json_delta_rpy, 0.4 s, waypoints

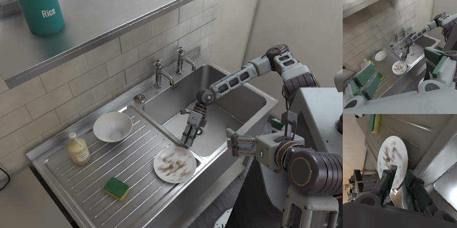R 450 -285 334, 37 65 -66, -32 -58 -75, 26. L 322 64 859, 24 -80 -55, -96 -28 -1, 112. Camera 523 494 1414, 0 -66 -75, -100 -1 1

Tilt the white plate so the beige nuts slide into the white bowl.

{"right": {"position": {"x": 0.7, "y": 1.9, "z": 1.5}}, "left": {"position": {"x": -0.7, "y": -0.5, "z": 0.3}, "rotation": {"roll": -0.1, "pitch": -0.1, "yaw": 0.0}}}
